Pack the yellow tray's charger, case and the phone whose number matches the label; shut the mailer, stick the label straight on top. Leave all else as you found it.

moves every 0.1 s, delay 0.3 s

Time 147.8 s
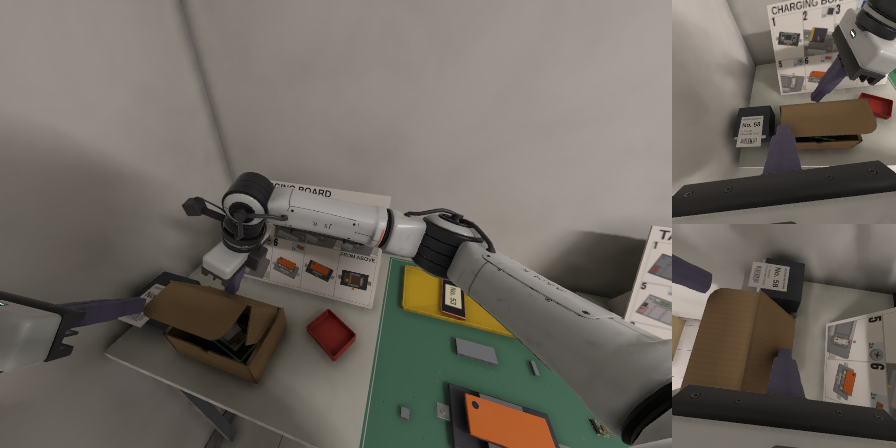C535 R440601332461591513531500595000e539556316 L419583308514573567597503476000e377583216 E482535

L517509495
L507512499
L502514501500501500500
L500516502
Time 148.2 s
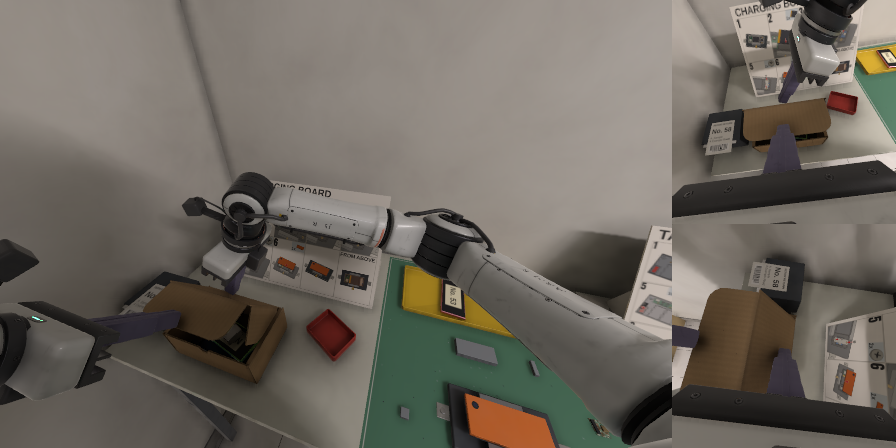C535 R440601332461591513531500595000e539556316 L432586304520574564595500470000e380585220 E482535

R499503498 L500517503
L500517504
R499503498 L501517505
R499504497 L501517506e507509495
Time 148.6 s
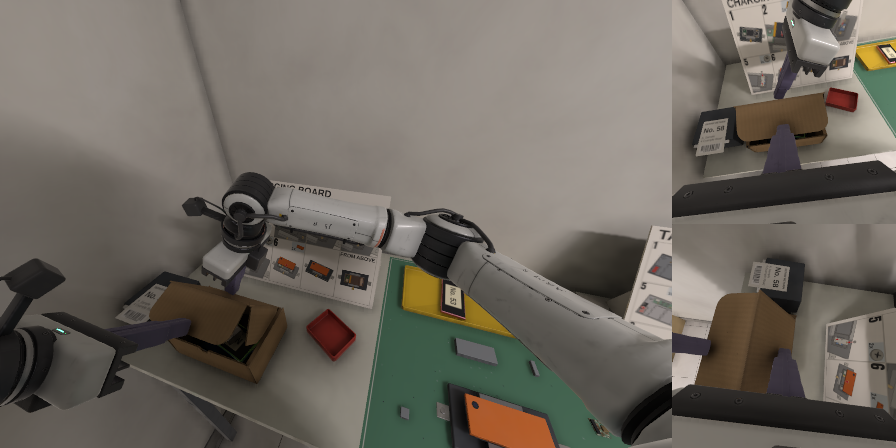C535 R440601332461591513531500595000e539556316 L433592305521574564595500469000e381588216 E482535

R499504497 L501515506
R499504497 L501512506
R498505496 L501511506
R498506496 L502511506
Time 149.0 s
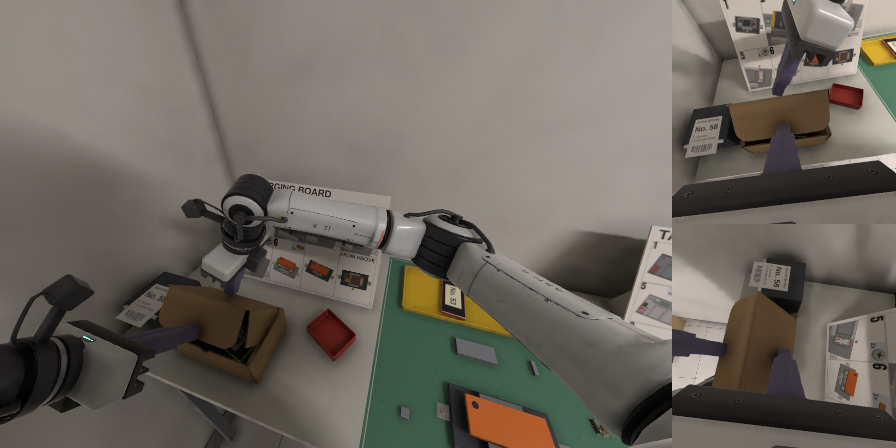C535 R440601331461591513531500595000e539556316 L434599307521574564595500469000e383591213 E482535

R498506496 L502510507
R498507496 L502509507
R498507496 L501509504
R498508496 L500509499
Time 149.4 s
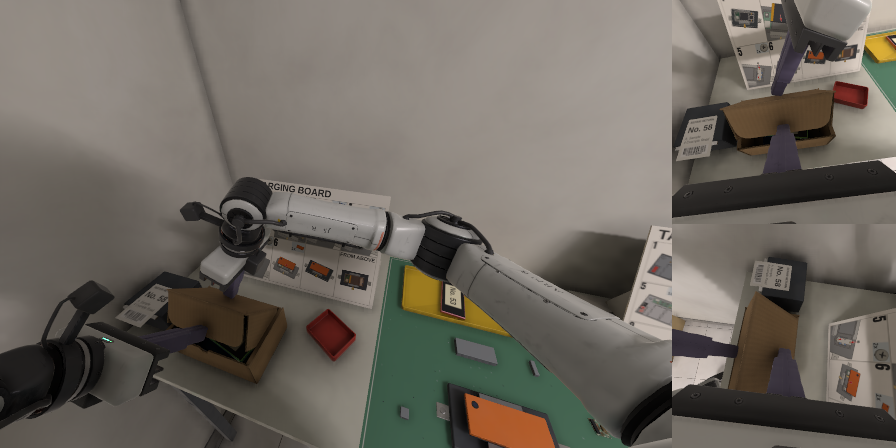C535 R439602330461591513531500595000e539557316 L434604309520574564595501469000e385593213 E482535

R498508496 L498508497
R498508496 L498507496
R499508497 L499505496
R499508497 L499502497
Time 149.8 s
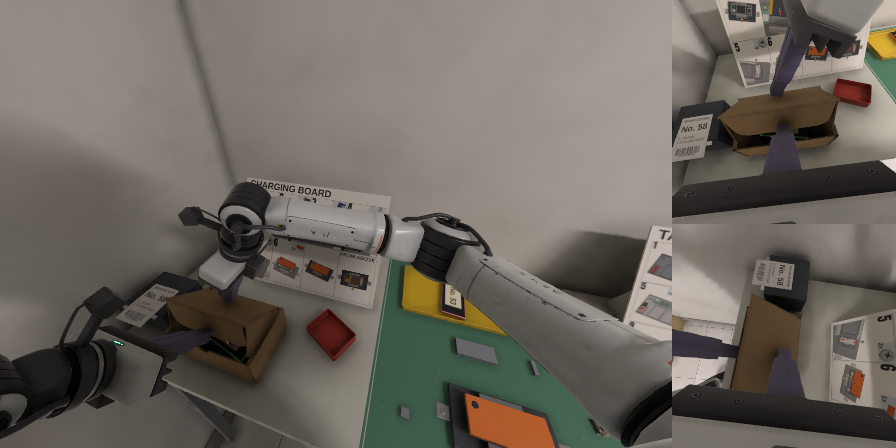C535 R439604329461591513531500595000e539558316 L434607309520574564595500469000e385594211 E482535

R499507498 L499500498
hold
L500500501
hold
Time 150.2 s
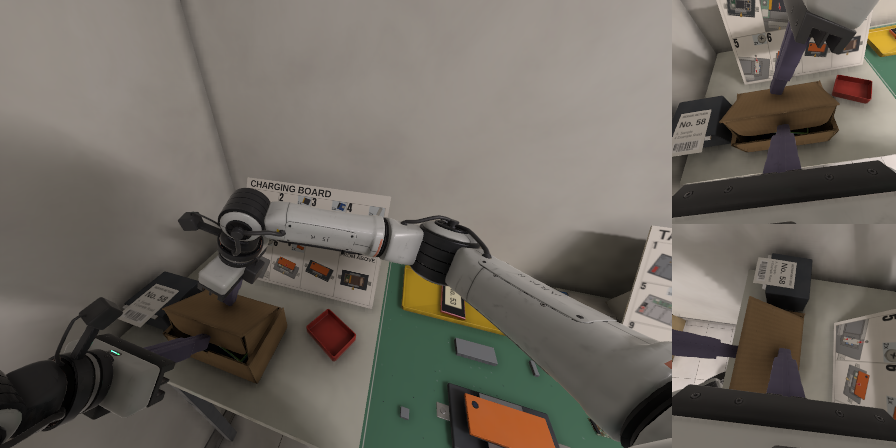C535 R439605328461591513531500595000e539559316 L434609307520574564595500469000e385594208 E482535

hold
R499505499
R499508498
R499511498
R499512498
R499513498 L499497498
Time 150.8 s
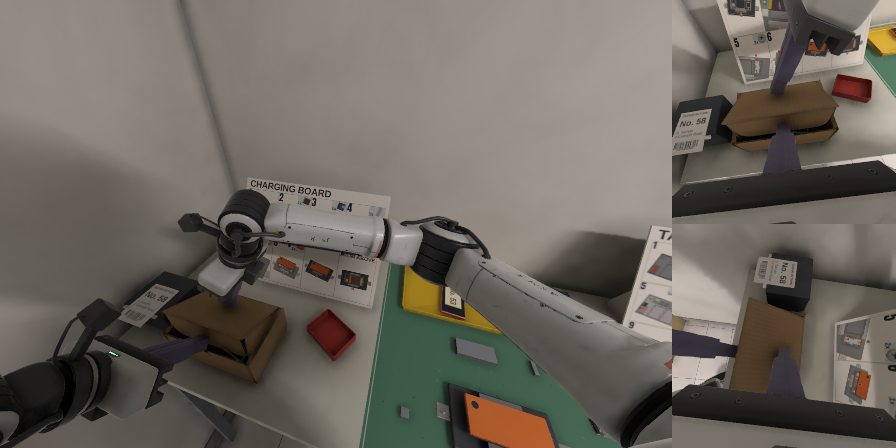C535 R439606328461591513531500595000e539559316 L434609307520574564595500469000e385594208 E482535

R499514497 L497493492
R499514497 L494491489501499498500
R500513499 L490493488502498495500
R500509500 L481500488503495490500e492484457
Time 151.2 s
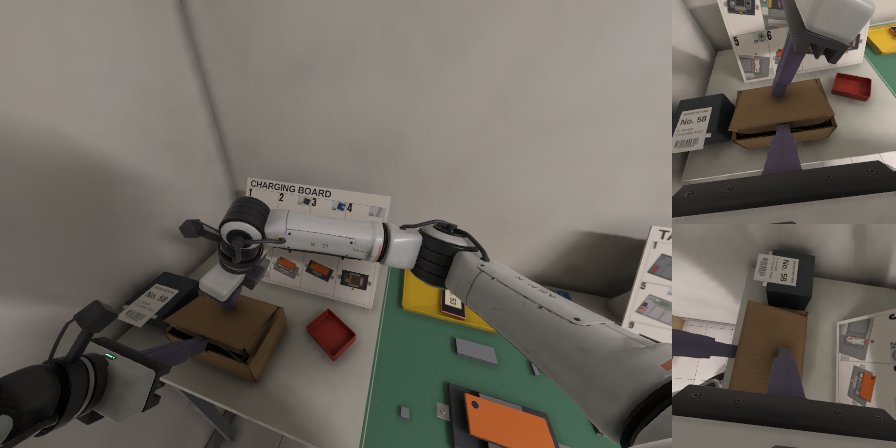C535 R438609327461591513531500595000e539561315 L433608305520574564595500469000e384592206 E482535

R500508501 L471508492504493485500e496481445
R500507501 L465511495506491482500
L464511498507489479500
R500505501 L467511499508488477530
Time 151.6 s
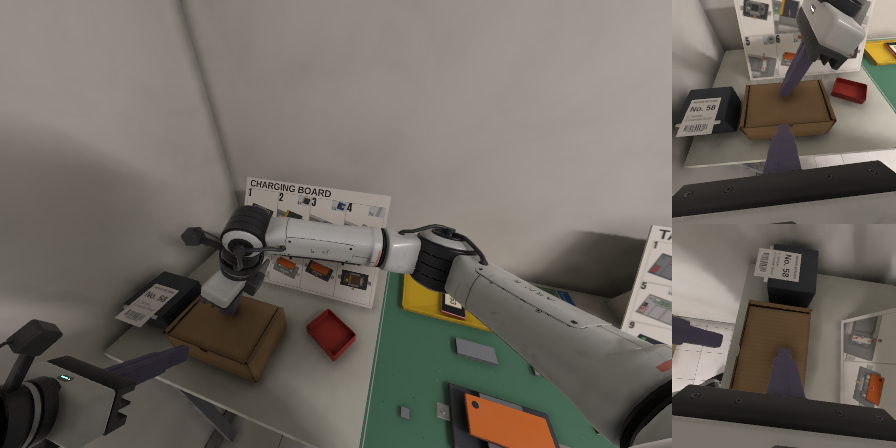C535 R438612327461591513531500595000e539562315 L425607300526569568596488475000e381586189 E482535

R500498501 L474507501508487476500
R500489501 L483503501507487476500
R499476503501500500500 L490500502506487476500
R499470504501500501500 L492499501506487475500
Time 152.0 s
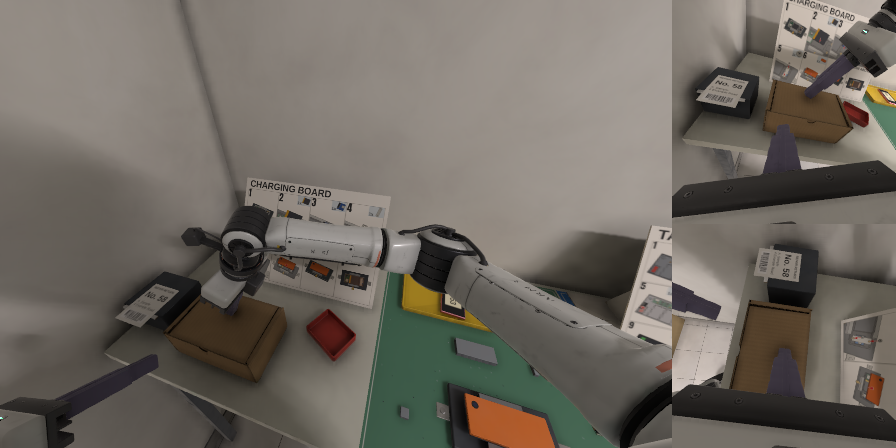C535 R438612327461591512531500595000e539562315 L411611300534550580590458488000e390588171 E482535

R499475506 L491499501506487475500
R499484506500500501500 L488500502505487476500
R499492503 L484501503504487476500
L480502504504486475500
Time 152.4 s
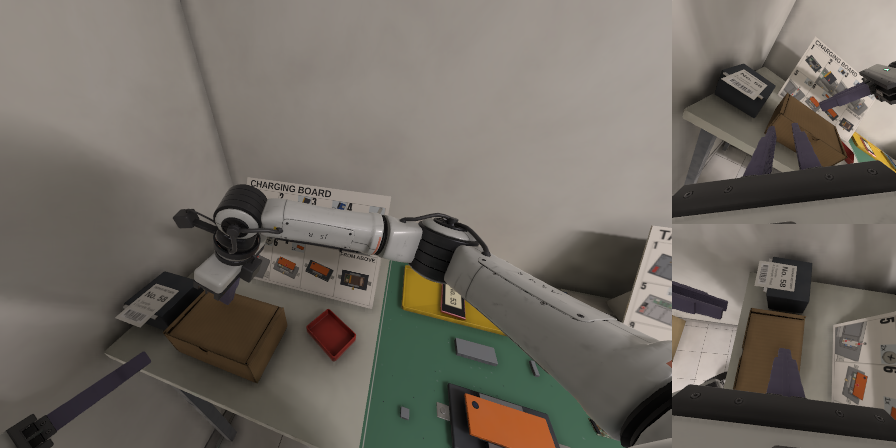C535 R438601328461591513531499595000e538556316 L407611300532529590569428499030e404596167 E482535

L476503506503486475500
L473503510502486476500
L472503515502486477500
L474503517502487480500
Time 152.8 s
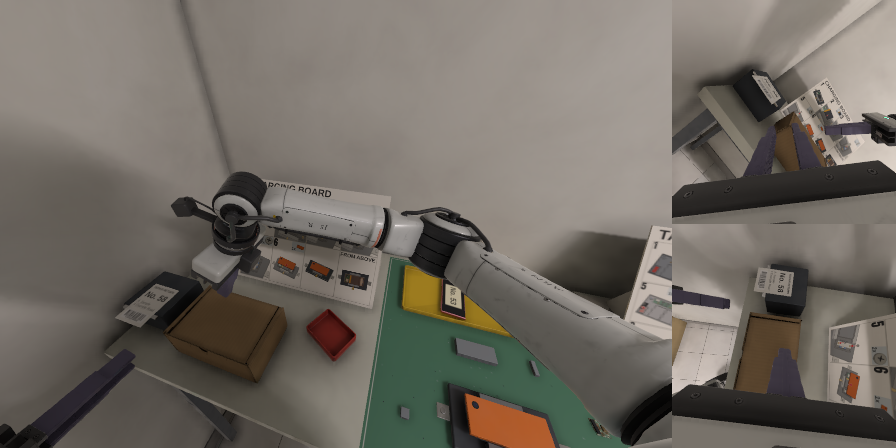C535 R438599329460591513531500595000e538555316 L398612302521514597537407505030e414603168 E482535

L481502516502489484500e506510515
L489502513502492489500
L495501507501496494500
L498500503
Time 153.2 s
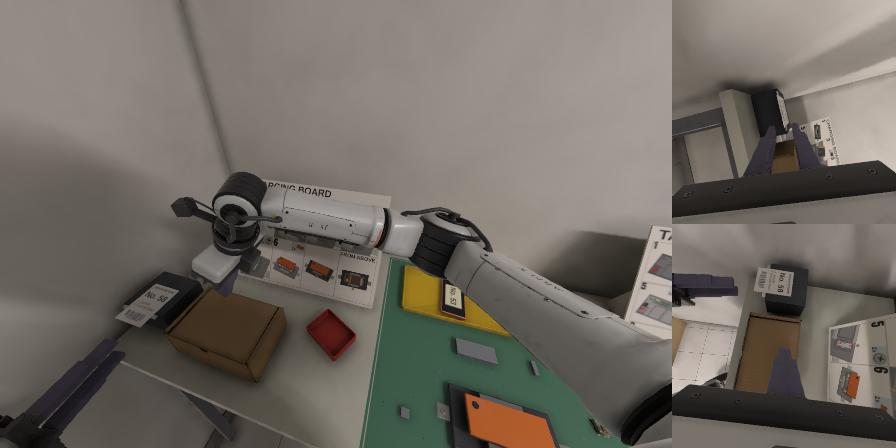C535 R438599329460591513531500595000e538555316 L387613309505507600506400506030e417607174 E482535

hold
L500500500500499500500
hold
L500500500500500500500
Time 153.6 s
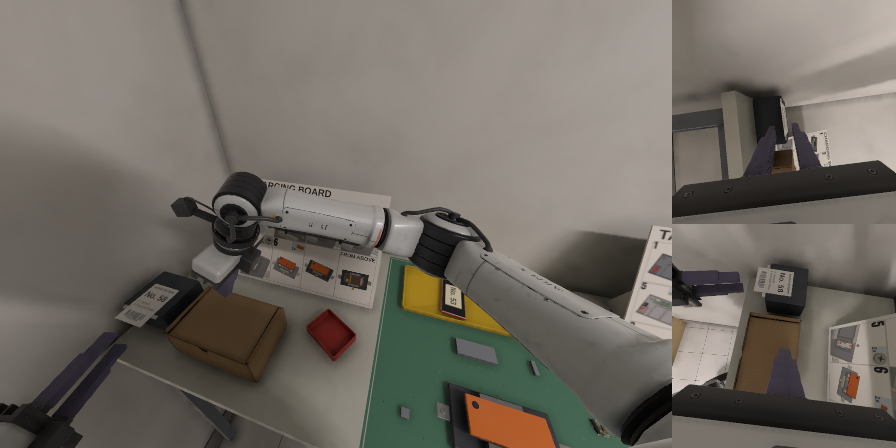C535 R438599329460591513531500595000e538555316 L386613311502505600500400505030e418608176 E482535

L500500503
L500501512
L501501519
L501501520
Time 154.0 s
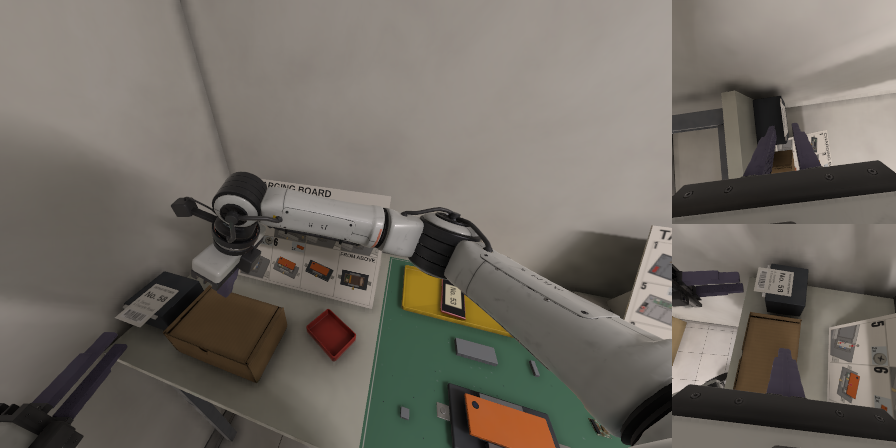C535 R438599329460591513531500595000e538555316 L386613311502505600500400505030e418608176 E482535

L501501517
L500501513
L500501510
L500501508
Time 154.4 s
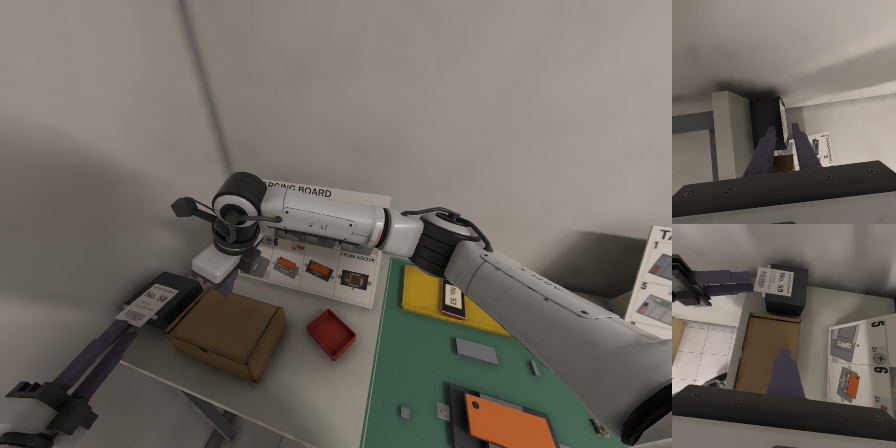C535 R438599329460591513531500595000e538555316 L386613319502505600500400505030e414609182 E482535

L500501506
hold
L500500501
hold
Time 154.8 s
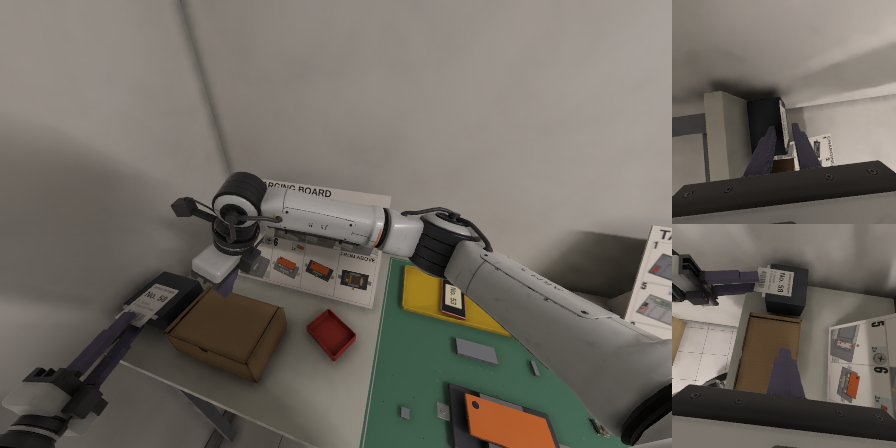C535 R438599329460591513531500595000e538555316 L386614323502505600500400505030e413610185 E482535

L500500500500500500470
hold
hold
hold
hold
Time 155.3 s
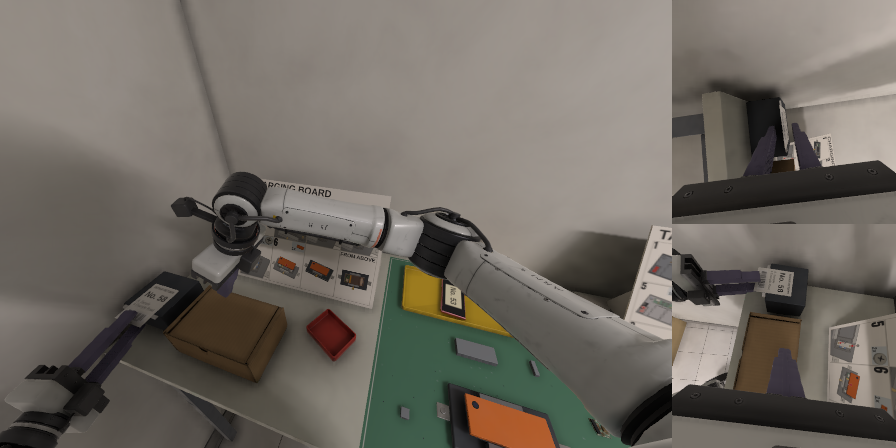C535 R438599329460591513531500595000e538555316 L386614323502505600500400505020e413610186 E482535

hold
L500499500
L500494500
L502488499
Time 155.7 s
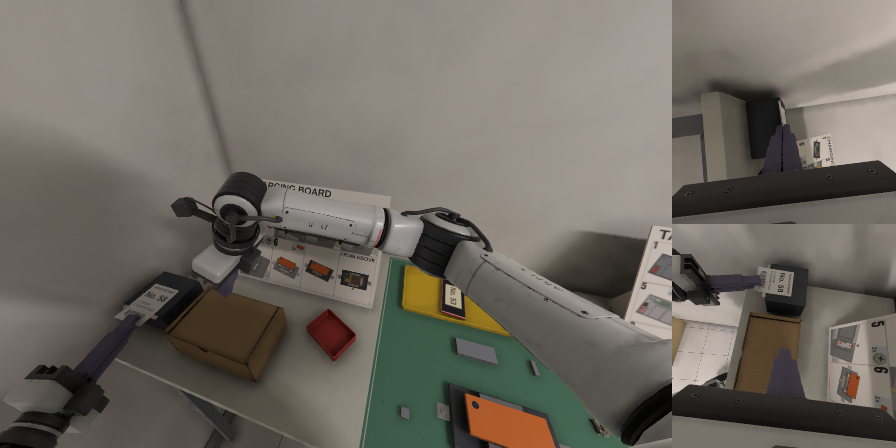C535 R438599329460591513531500595000e538555316 L386613323502505600501400505000e413610186 E482535

L508485498
L517483497e486489488
L530483495500501500500e500496488
L540485493
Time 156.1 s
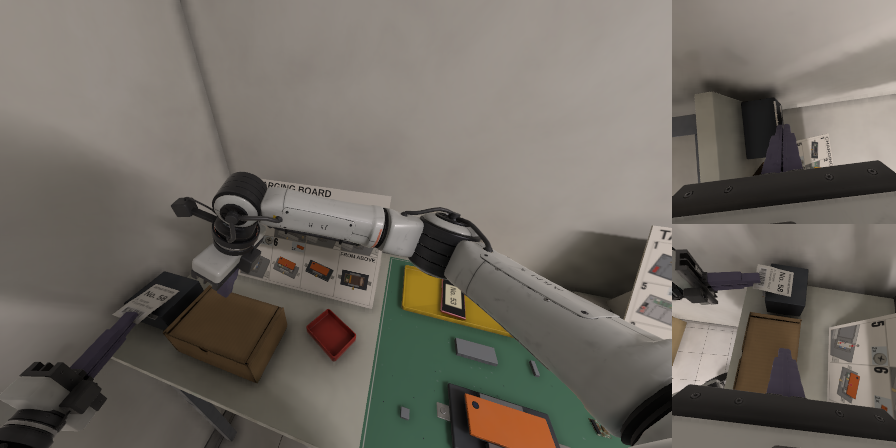C535 R438599329460591513531500595000e538555316 L388609323502505600500400505000e408607183 E482535

L543487492
L543489492500501500500
L544492492
R500500500 L545495493500502500500
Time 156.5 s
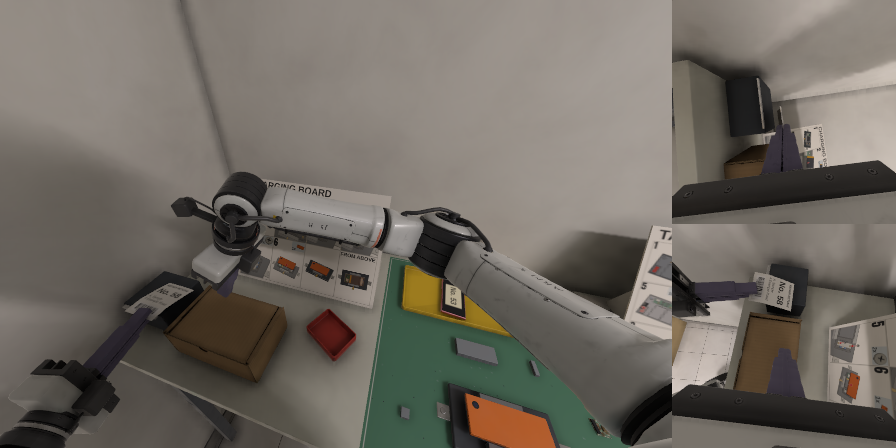C535 R438599329460591513531500595000e538555316 L403603320502506600500400506000e418610180 E482535

L545500492
L543505492e532497487
L539507492e526494486
L531507493e520494488
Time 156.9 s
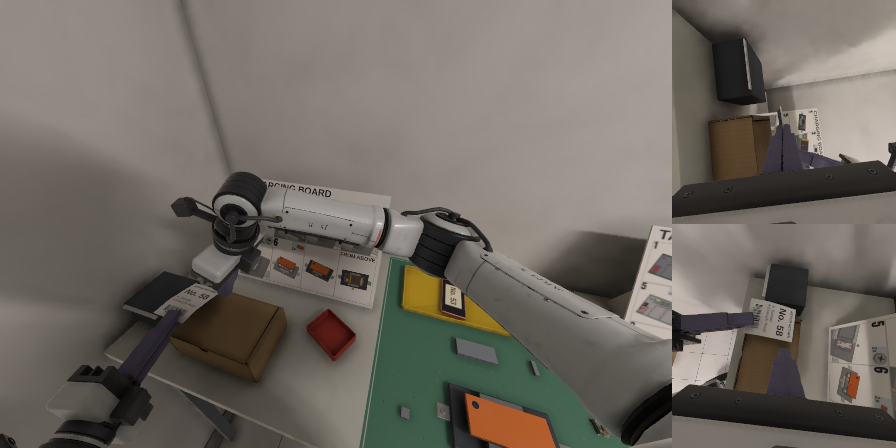C535 R438599329460591513531500595000e538555316 L423601316504506600500400506000e438613178 E482535

L519505495e512496492
L510503497e504498495
Le500499498
hold
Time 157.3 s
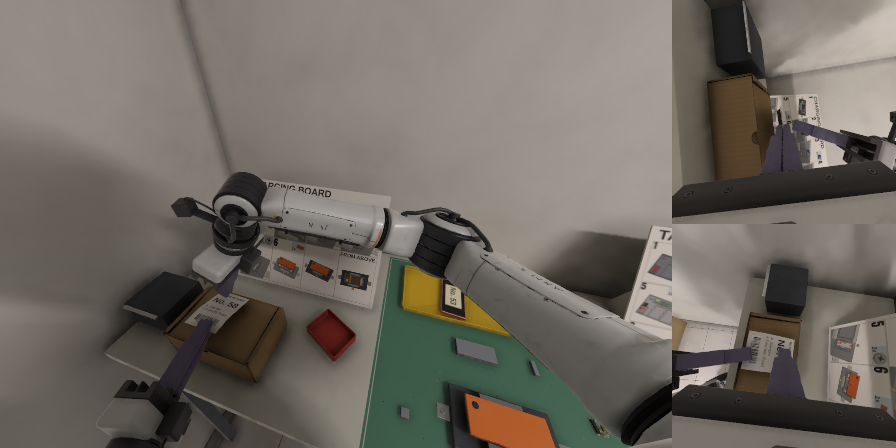C535 R438599329460591513531500595000e538555316 L436604313504506600501400506000e448611173 E482535

hold
R500507500 L500503500
R500513501 L500506501
R500516501 L500507501501500499500
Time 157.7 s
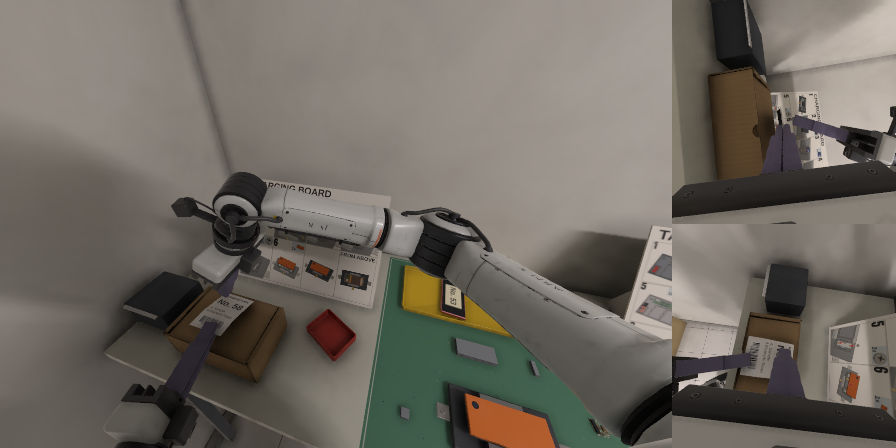C535 R438599329460591513531500595000e538555316 L437604313504506600501400506000e448610172 E482535

R500515501499501501500 L500506501
R500515501 L500507500
R500514501500500500500 L500506500500499500500
R500511500
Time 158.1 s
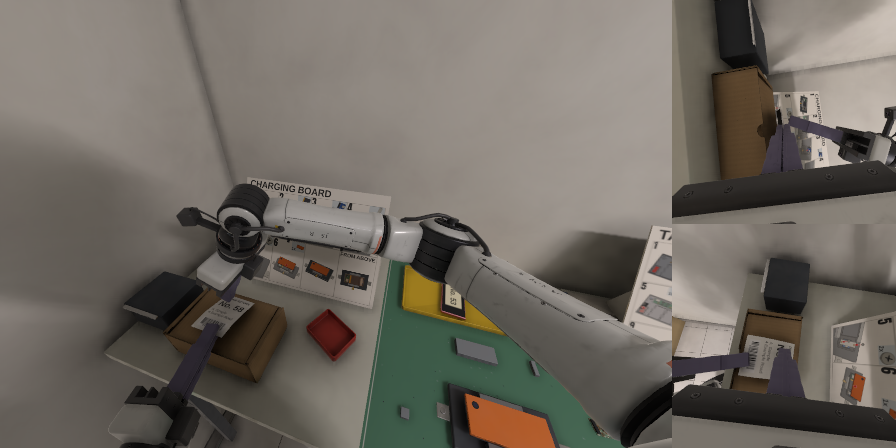C535 R438605329460591513531500595000e539559315 L437607313504505600500400505000e445610172 E482535

R500509499 L500501500500500500514
R500508500
R500507501 L500499500
R500504500 L500497500
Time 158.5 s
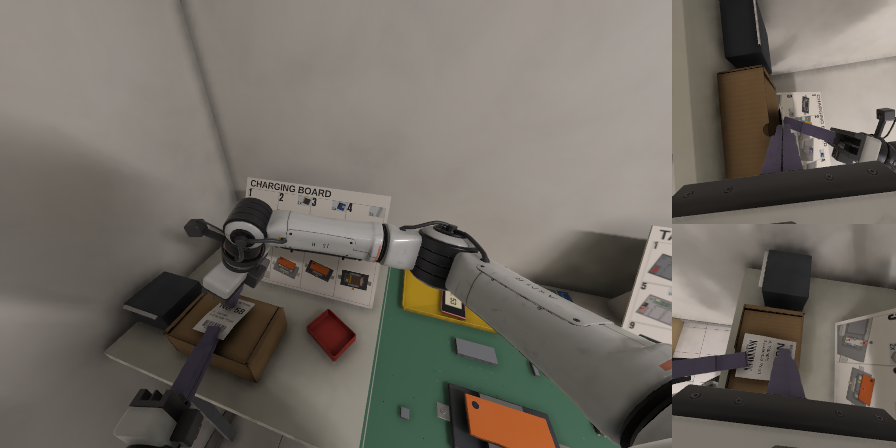C535 R438610329460591513531500595000e539561315 L437608313504505600500400505000e445610171 E482535

L500498499
L499499492
R500503500 L499498485
R500498500 L498498481
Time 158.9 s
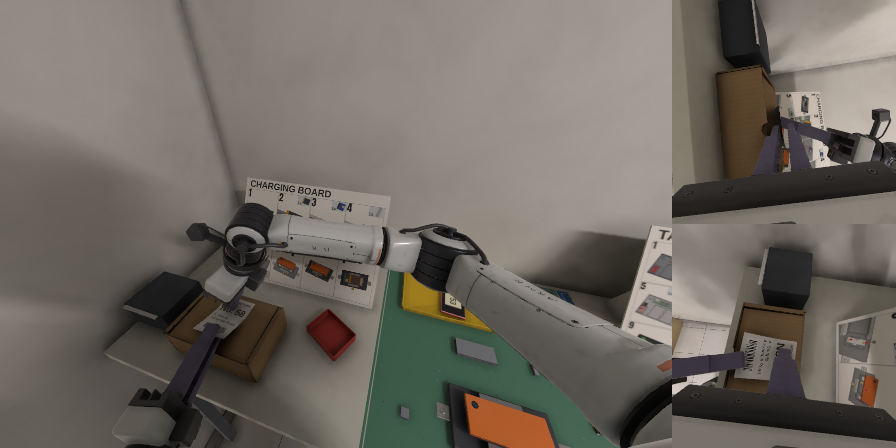C535 R438611330459590513531500595000e539562315 L437607313504505600500400505014e445610171 E482535

R499493497 L497499482500500500526
R495492486 L493497484
R492496475 L488495487
R494506480 L485494488
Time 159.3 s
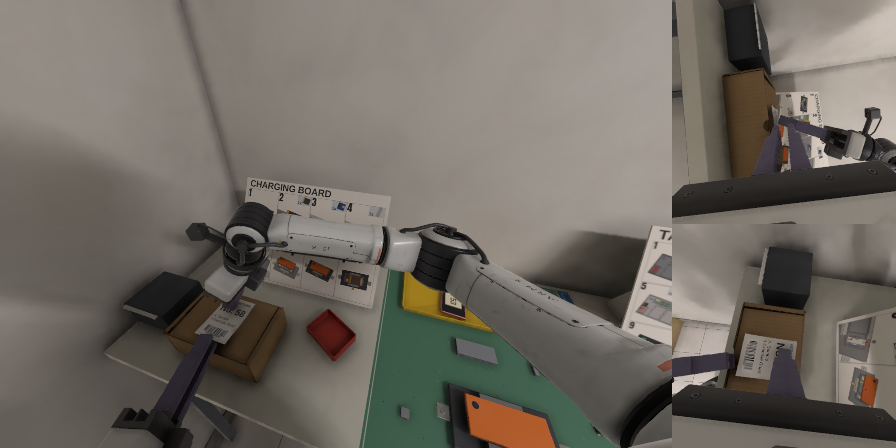C535 R438610329460591513531500595000e539561315 L436607305504505600500400505014e442606163 E482535

R497512492 L485494489
R500510498 L485494490
R500503500 L486495490
R500499499 L491497494
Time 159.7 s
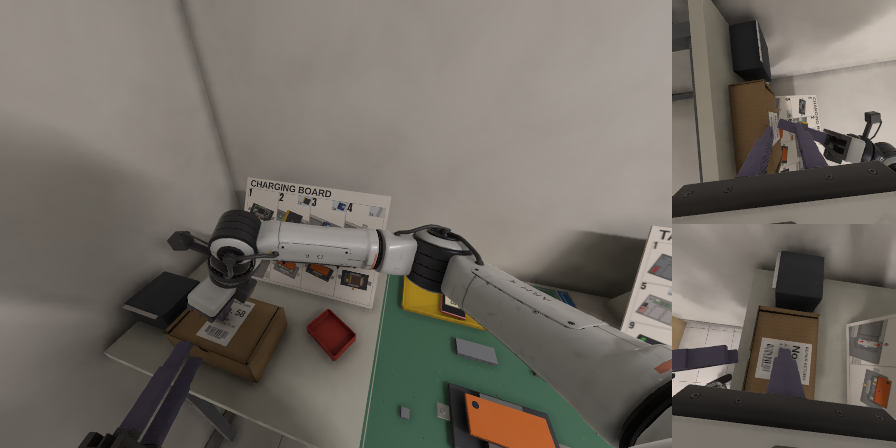C535 R435612322460591513531500595000e537562314 L430604300504505600500400505040e433601158 E482535

R499494497
R495492486
R493496476 L500500500
R494505480
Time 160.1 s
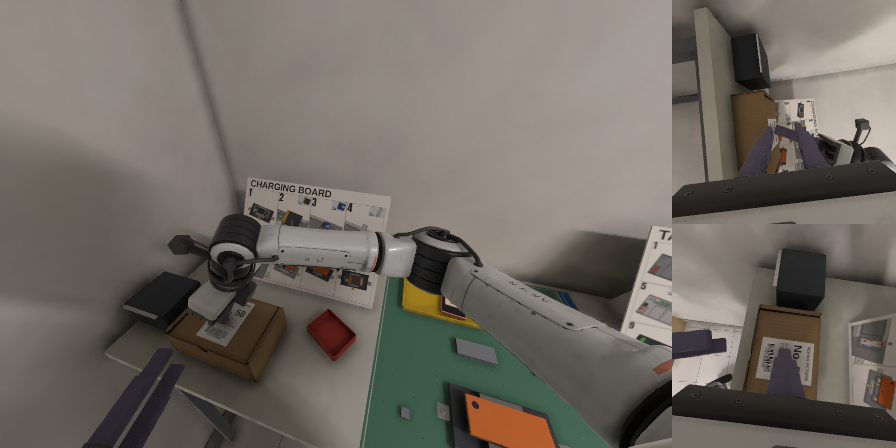C535 R435611321460591513531500595000e537562314 L426603297504505600500400505040e428598155 E482535

R497512492
R499510499
R500504500
hold
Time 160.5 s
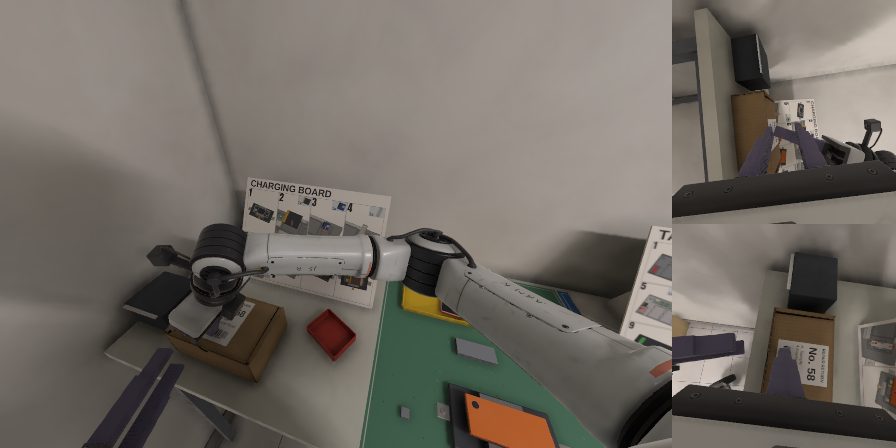C535 R433612314460591513531500595000e534563313 L426603297504505600500400505040e428598155 E482535

hold
R500496500
R502488499499500500540
R507476497500500500540
R516469494500500500540
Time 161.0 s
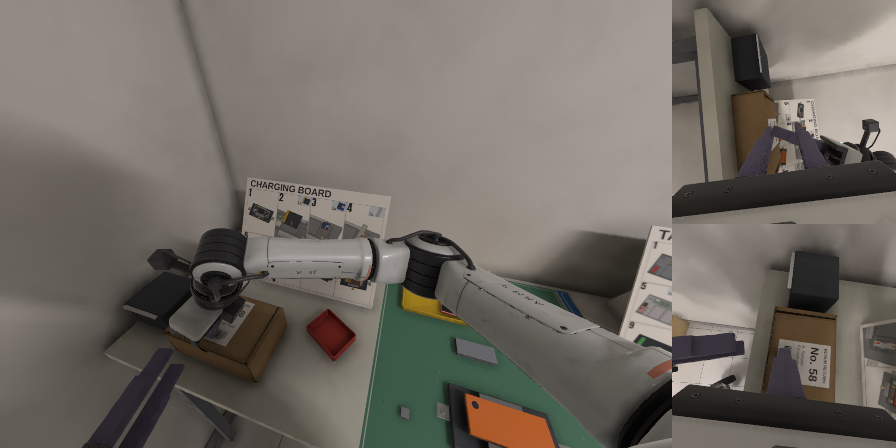C535 R433612314460591513531500595000e534563313 L426603297504505600500400505040e428598155 E482535

R526464490500500500540
R533463487500500500540 L500500500
R534465486500500499529
R530469488
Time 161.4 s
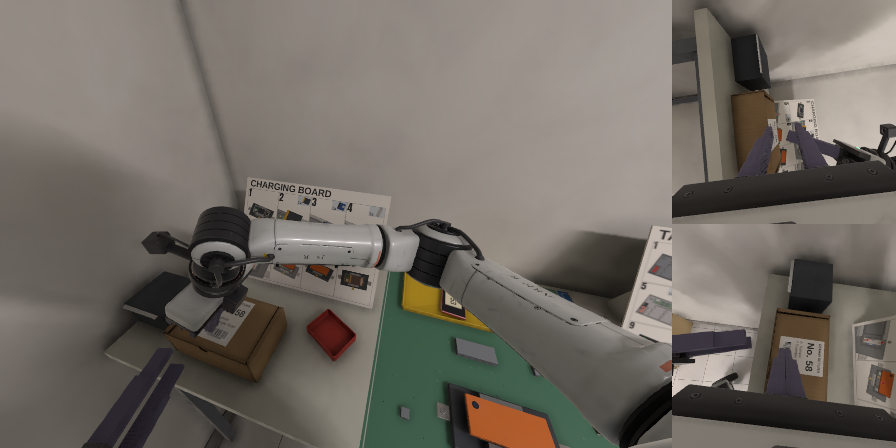C535 R439599311459590513531500595021e538557316 L426603297504505600500400505040e428598155 E482535

R522478492
R515487495
R507494498
hold
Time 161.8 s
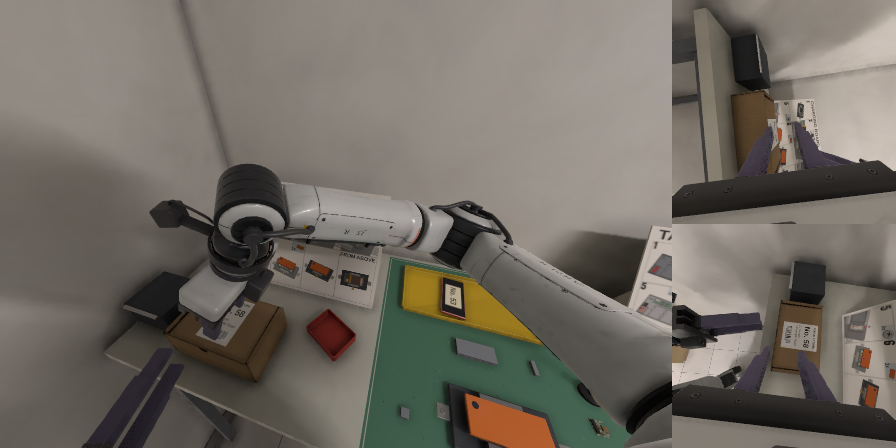C535 R452586306459590514532500595050e546552318 L426603297504505600500400505040e428598155 E482535

R500500500
hold
hold
hold
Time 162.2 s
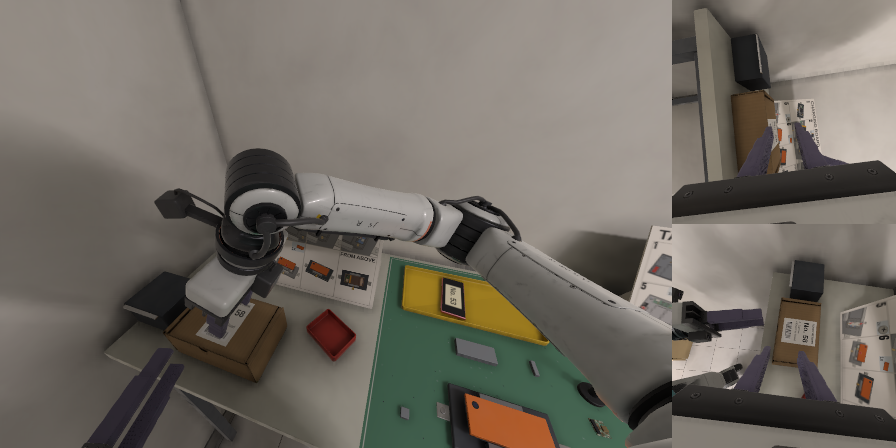C535 R454584306460591513532500595050e547551318 L426603297504505600500400505040e428598155 E482535

hold
hold
hold
hold
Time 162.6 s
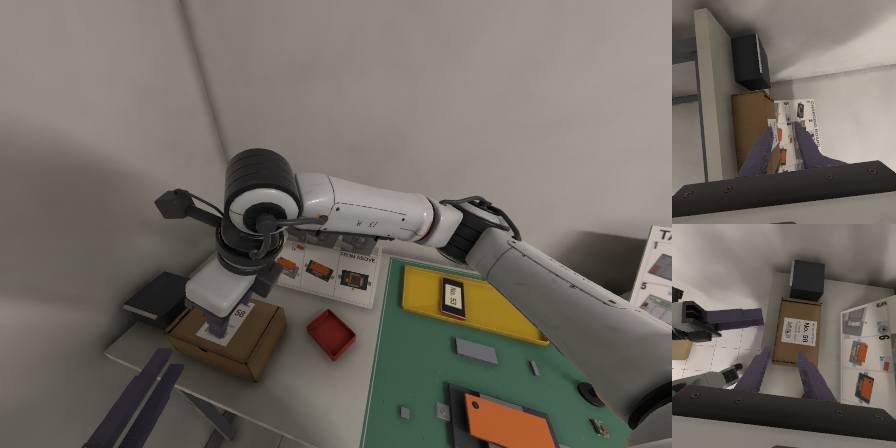C535 R454584306460591513531500595050e547551318 L426603297504505600500400505040e428598155 E482535

hold
hold
hold
hold
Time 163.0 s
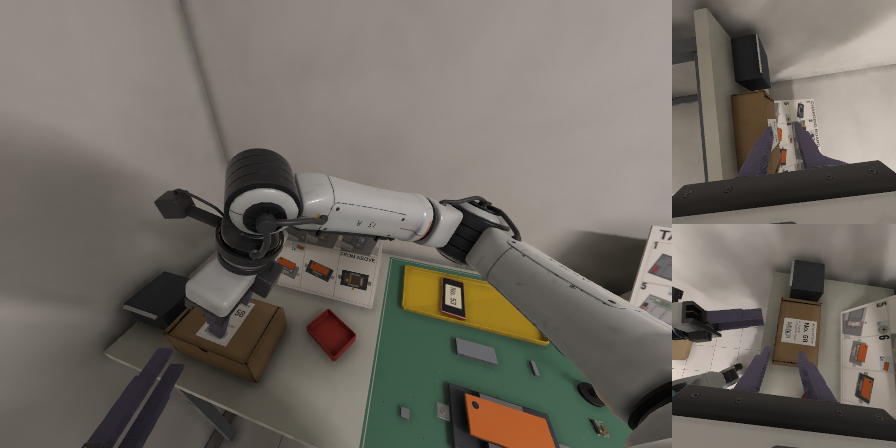C535 R454584306460591513531500595050e547551318 L426603297504505600500400505040e428598155 E482535

done
